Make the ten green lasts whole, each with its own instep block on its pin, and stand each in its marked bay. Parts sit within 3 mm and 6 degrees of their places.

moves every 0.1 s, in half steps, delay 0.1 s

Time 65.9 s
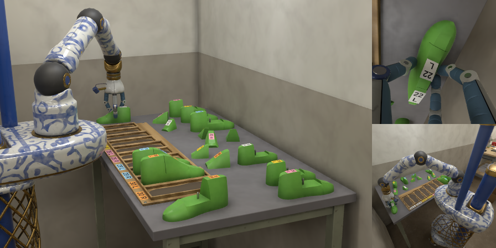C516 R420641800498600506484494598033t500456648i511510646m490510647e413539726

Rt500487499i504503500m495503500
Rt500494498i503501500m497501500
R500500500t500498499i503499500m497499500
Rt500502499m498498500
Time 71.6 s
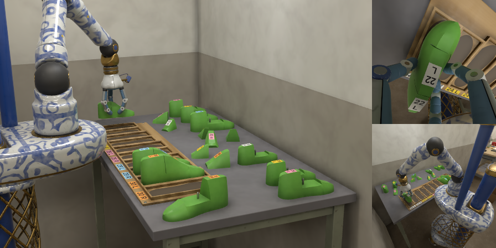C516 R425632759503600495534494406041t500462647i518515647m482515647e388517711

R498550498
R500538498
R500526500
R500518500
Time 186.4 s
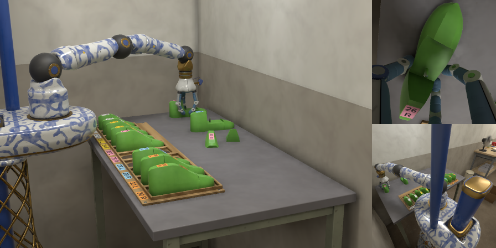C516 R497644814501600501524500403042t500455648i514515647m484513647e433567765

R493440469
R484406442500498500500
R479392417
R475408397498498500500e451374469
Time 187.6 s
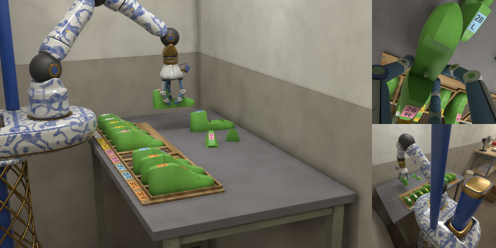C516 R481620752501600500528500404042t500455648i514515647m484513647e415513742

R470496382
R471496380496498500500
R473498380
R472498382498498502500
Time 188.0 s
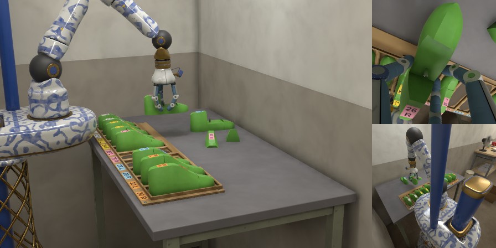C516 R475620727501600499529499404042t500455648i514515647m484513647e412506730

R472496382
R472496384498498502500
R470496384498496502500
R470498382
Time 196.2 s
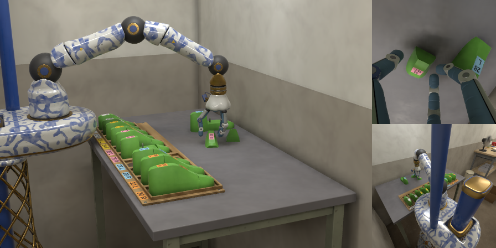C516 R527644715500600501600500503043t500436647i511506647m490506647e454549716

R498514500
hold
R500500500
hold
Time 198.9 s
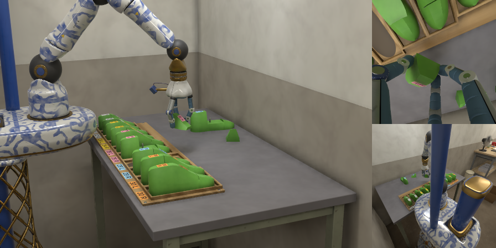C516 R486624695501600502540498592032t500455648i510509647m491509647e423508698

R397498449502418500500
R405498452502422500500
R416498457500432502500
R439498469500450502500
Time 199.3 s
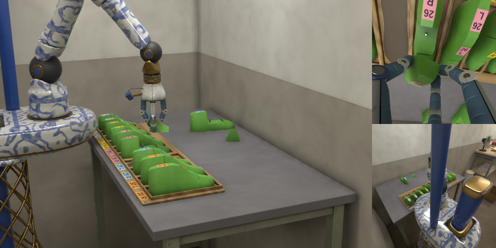C516 R467624686500600503489497599032t500455648i510509647m491509647e413503692

R464500482500468502500
R483500492500486502500
R496500498500496502500
hold
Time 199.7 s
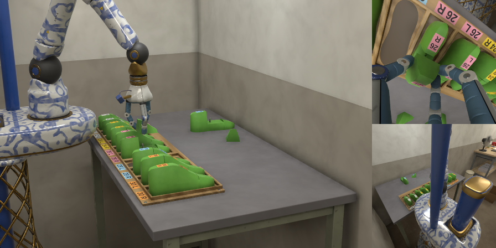C516 R458624682499600503463497593032t500455648i510509647m491509647e407500690

hold
R502516498503500494500
R502532496505500490500
R500538496
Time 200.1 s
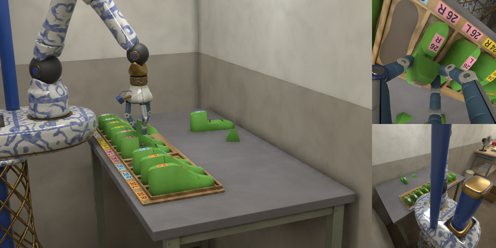C516 R458627681501600504463497593032t500455648i510509647m491509647e409502688

R498532500
R498518502
hold
R500500500500500498500
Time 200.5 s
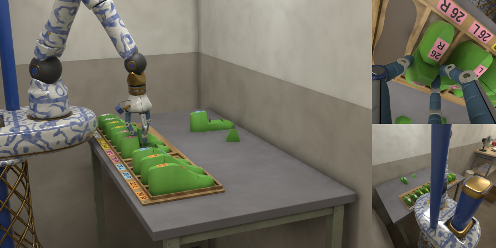C516 R458632681502600505463496593032t500455648i510509647m491509647e412503687

hold
hold
R498504498
R496510496
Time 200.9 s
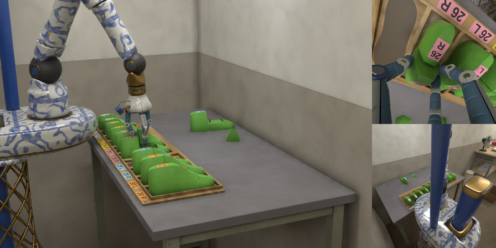C516 R458632681503600505463496593032t500455648i510509647m491509647e412503686

R496514498
R498518500
R500518500
R500518500
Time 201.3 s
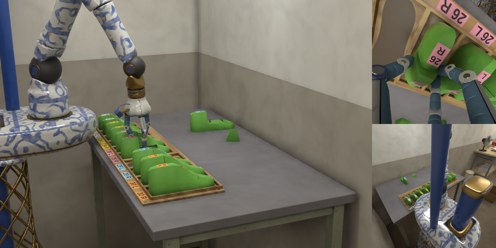C516 R458636681503600505463496593032t500455648i510509647m491509647e415505685

R500516500
R502512500
R500506500
hold
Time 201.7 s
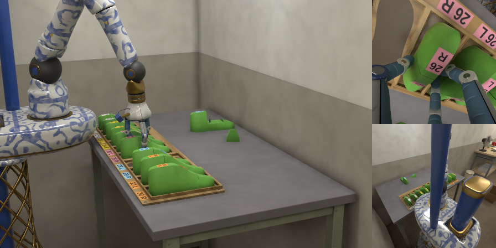C516 R458639681503600505463496593032t500455648i510509647m491509647e416506684

hold
Rt500501500i505503500m495503500
Rt500501500
Rt500501500i505503500
Rt500501500i506501499m495502499
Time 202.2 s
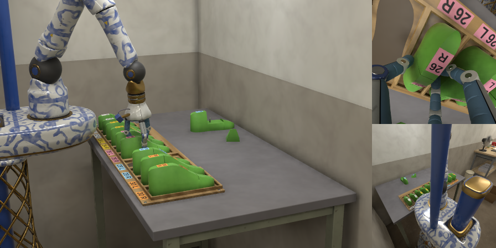C516 R458639681503600505463497593038t500454648i513512647m488511647e417506684

Ri506501499m494501499
Ri507502500m493502500
Ri504502501m496502501
Ri501502501
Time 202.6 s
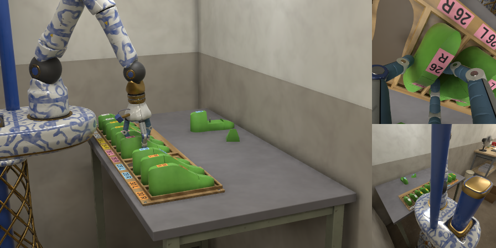C516 R458639681503600505463496593044t500454648i518513646m482513646e417506684

Rm500501501
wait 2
R500468500
R502438498
R505424488i500499500
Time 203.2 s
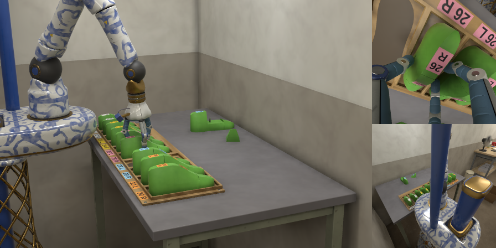C516 R458635681503600505463497593047t500454648i520515647m481515648e412503686

R513428473498500502500i501498500m499499499
R523456450m499498499
R534486429498502502500i501498500m498498499
R542502412498502504500
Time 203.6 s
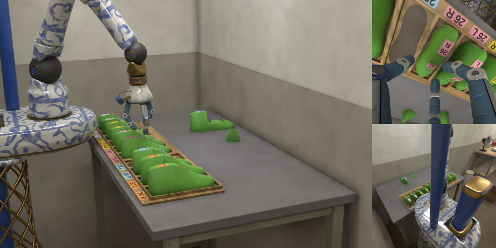C516 R461623673503600504463497593047t500455648i520513647m480513647e408502685

R544502404496502504500
R542500408494502501500
R537500419
R528502443496500500500
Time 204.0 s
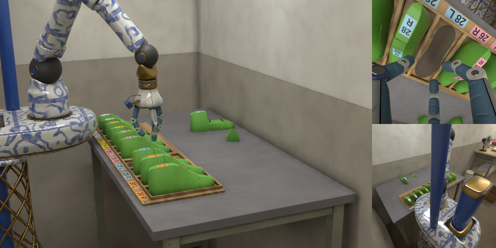C516 R471623653500600501464499593047t500455648i521512647m479512646e415508676

R518502464
R508500485
hold
hold
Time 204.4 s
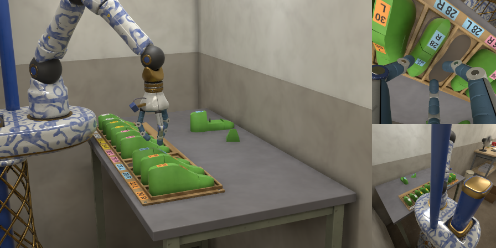C516 R474623646500600500464500593047t500455648i521512647m479512646e417510674

R500500500
Rt500493499
Rt500483499
Rt500483499
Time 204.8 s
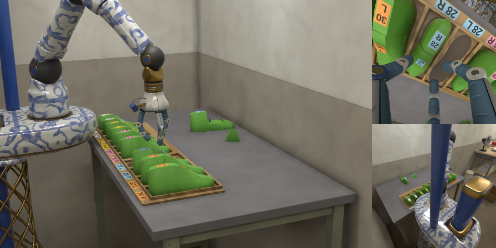C516 R474623646500600500464500593052t500447647i521512647m479512646e417510674

Rt500487499
Rt500492499
Rt500494500
hold
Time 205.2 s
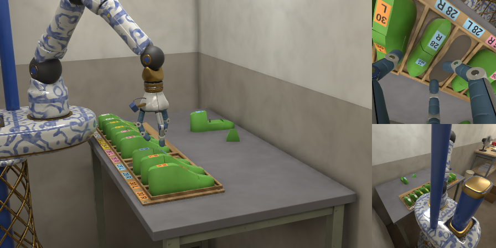C516 R474623646500600500464500593061t500434646i521512647m479512646e417510674

hold
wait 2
R498538500500502502500
R496574500498504504500
R498584500e541536490
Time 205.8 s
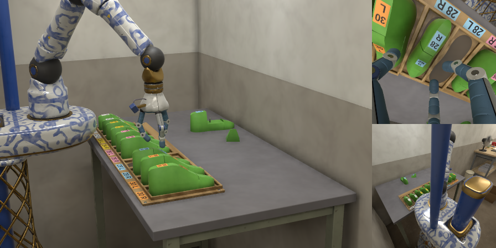C516 R474626646500600500465500594063t500431647i521512647m479512646e419512673

R498570500
R498548500
R500530498
R500514498
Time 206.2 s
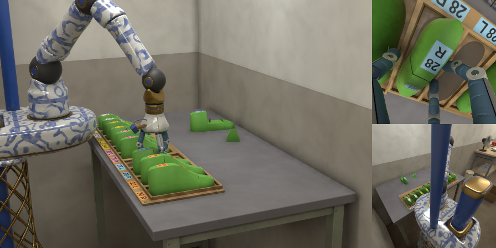C516 R473642646499600499466500594063t500431647i521512647m479512646e426519670

hold
hold
hold
Rt500513500
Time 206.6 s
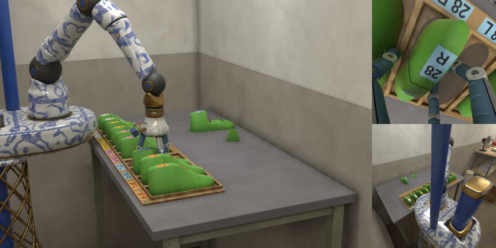C516 R473643646499600499466501594063t500431647i521512647m479512646e427520670

hold
Rt500512500
hold
Rt500504499
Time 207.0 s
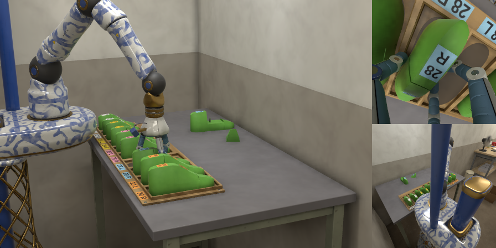C516 R473643646499600499466501594054t500444647i521512647m479512646e427520670

Rt500506499
Rt500506499
Rt500506500
Ri501499499m500498500
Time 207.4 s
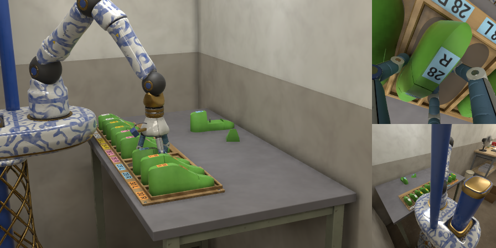C516 R473643646499600499466501594053t500447646i521513647m479513646e427520670

Rt500504500
Rt500502501i502498499m500496501
Rt500501501i502497499m500495500
Rt500500501i501497500m500494500
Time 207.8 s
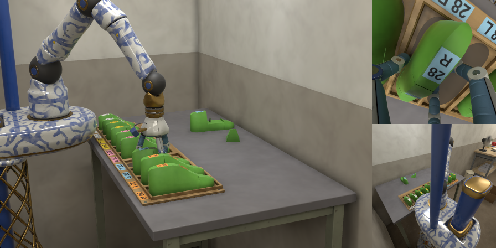C516 R473643646499600499466501594053t500446647i522512646m479512647e427520670

R501500494500494500500
R501500490500488500500
R499500492500490500500
Rt500501499i499501501m501502499
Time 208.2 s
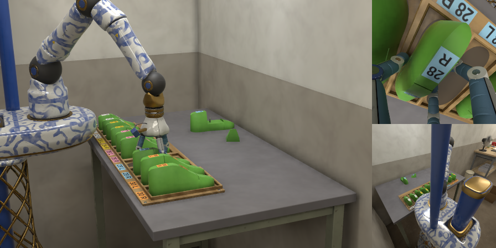C516 R473643645499600499461501592054t500445647i522512646m478511647e426520669

Rt500502498i498502501m501503498
Rt500503498m500504498
R500500500t500504498m500502498
Rt500503500i500499500m499499501
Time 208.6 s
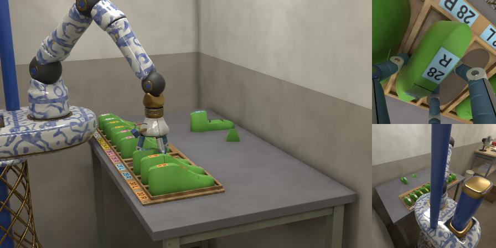C516 R473643644499600499460501592053t500446645i520514647m479515645e426520669

Rt500502501
Rt500492501i506503500m493502501
Rt500487500i507505500m490503501
Rt500485499i508505500m490502500
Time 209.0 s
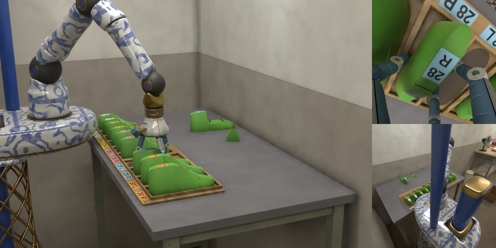C516 R473643645499600499460501592064t500440646i524516647m474515647e426520669

Rt500496500i503502500m496501500
Rt500503501i501499500m501500500
Rt500506501i499498500m503500500
hold
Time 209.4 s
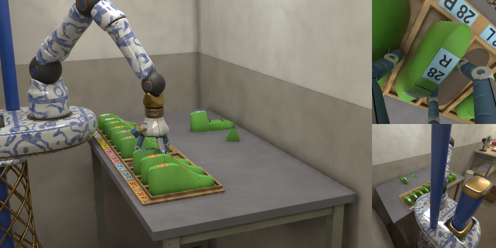C516 R473643645499600499460501592070t500437646i528517647m471516647e426520669

Rt500501500
Ri500500499
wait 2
R502470502i501500500
R507438509500496500500
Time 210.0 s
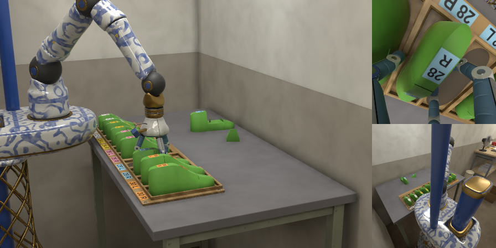C516 R473640645499600499460501592068t500439646i527516646m472516647e425519670

R521414526500488500500
R537408546500480500500
R555434570500472500500
R565470585502466500500
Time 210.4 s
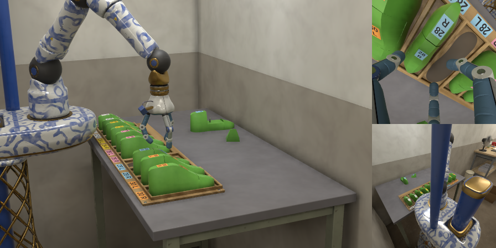C516 R479624652500600498451501587068t500439646i528516646m472516647e421513675

R574492594502462500500
R576500597502460500500
R574500596502460498500
R572500594502460498500
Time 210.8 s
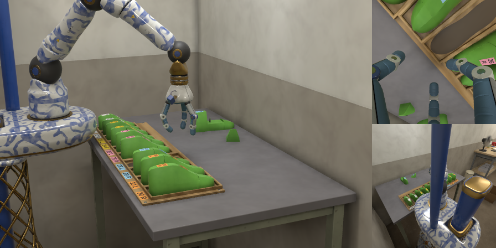C516 R495622672499600499428500569068t500439646i528516646m472516647e427515681

R572500594500462498500
R572502596500462498500
R574500596502460498500
R574500594502460498500
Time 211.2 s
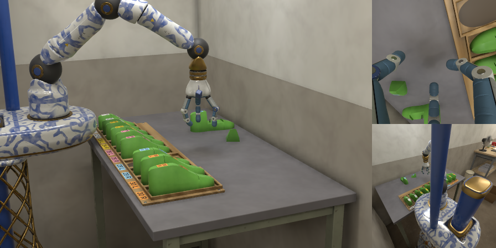C516 R513622695500600500409500542068t500439646i528516646m472516647e440526689

R572506594500462498500
R570512594500462498500
R567522588500464498500
R560532577500468498500
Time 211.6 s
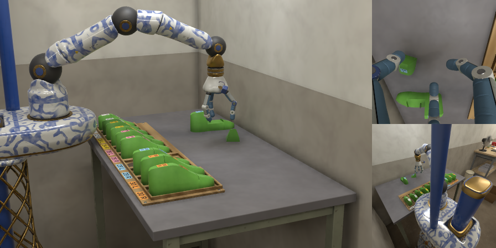C516 R528625715500600500401500514068t500439646i528516646m472516647e452542700

R544532555500476498500
R527526533502486498500
R511514513502494498500
R504504504
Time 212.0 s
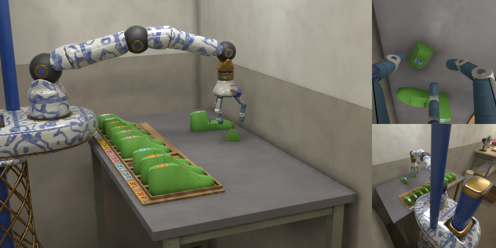C516 R535630724500600500400500502068t500439646i528516646m472516647e457555706

hold
hold
R500500498
hold
hold
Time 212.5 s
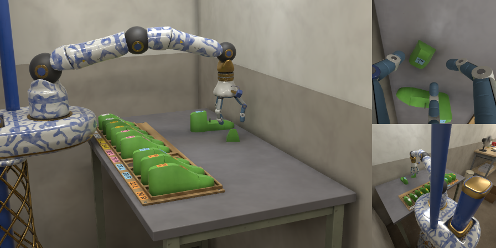C516 R535630724500600501400500502068t500439646i528516646m472516647e457554706

R500498498
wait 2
R500500500
hold
Rt500495501i494497502m506497502
hold
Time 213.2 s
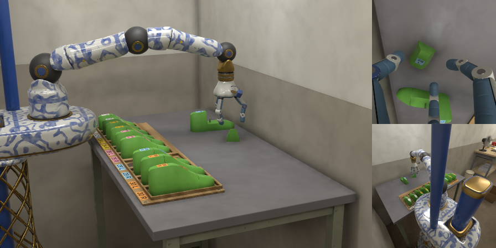C516 R535630724500600501400500502068t500438647i528516647m472516647e457554706

Rt500497500i494497502m506497502
Ri494496500m507496500
Ri493495499m508495499
Ri492495499m509495499
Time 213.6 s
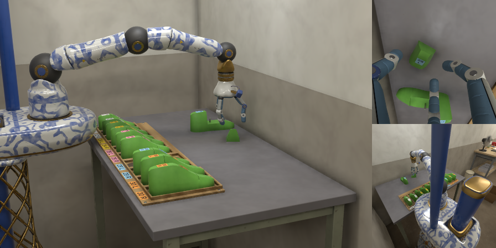C516 R535630724500600501400500502057t500434647i519511648m481511649e457554706

Ri492495499m509495498
Ri493496499
hold
hold
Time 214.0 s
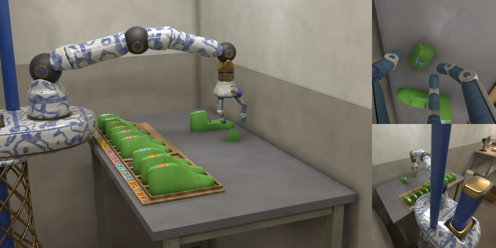C516 R535630724500600501400500502044t500434647i511506647m489506647e457554706

hold
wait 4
R500524502498498500500t500499500
R498548504496496502500
R498564502
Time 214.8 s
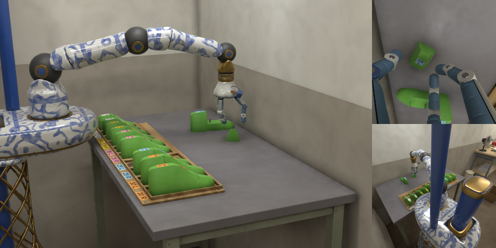C516 R535633724500600500400500501044t500434647i510506647m490506647e457557707

R500568500
R500554500
R502534500500500498500
R502516500
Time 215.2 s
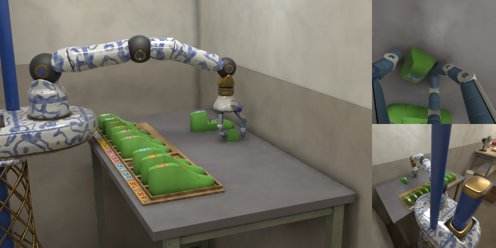C516 R535645724499600499400499500044t500434647i510506647m490506647e459563708

hold
R500500500
hold
Rt500514500
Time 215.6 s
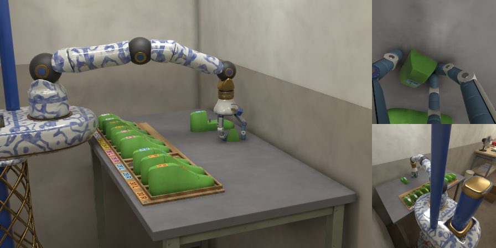C516 R535647724500600499400500500044t500434647i510506647m490506647e459564708

Rt500521501
Rt500512503
Rt500518500
Rt500523496i501498499m500498500
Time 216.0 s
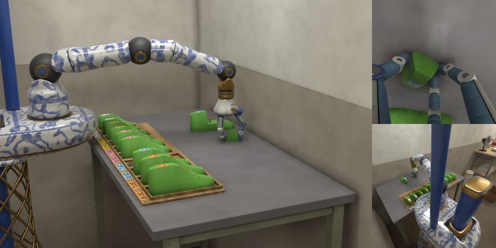C516 R535647724500600499400500500035t500448649i510507647m490507647e459563708

Rt500522496i501497498m500496499
Ri501493497m499491498
Ri499488496m501488497
Ri497487496m502488497
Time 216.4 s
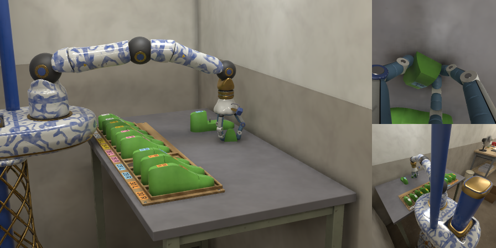C516 R535647724500600499400500500035t500454648i511511647m490511647e459564708

Ri496487496m504487496
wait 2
R497472512500508500500
R491440525500520500500
R483410548500540500500
